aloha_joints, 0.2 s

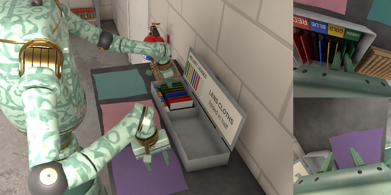R joints -8 63 0 129 85 -103 -23, 351 -382 123, 26 -1 -97, -96 1 -26, 50. L joints 50 18 -53 75 67 -101 73, 559 140 50, 25 0 -97, 0 100 0, 12. Torso joints 415. Base. Camera 160 -998 861, 19 78 -59, 97 -24 0
[0.871, 0.313, -0.926, 1.316, 1.161, -1.762, 1.273, 0.11, -0.133, 1.097, 0.007, 2.251, 1.481, -1.796, -0.401, 0.45, 0.415, 0.000, 0.000, 0.000]

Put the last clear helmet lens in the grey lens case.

[0.883, 0.320, -0.916, 1.347, 1.192, -1.809, 1.301, 0.11, -0.133, 1.097, 0.007, 2.251, 1.481, -1.796, -0.401, 0.45, 0.415, 0.000, 0.000, 0.000]
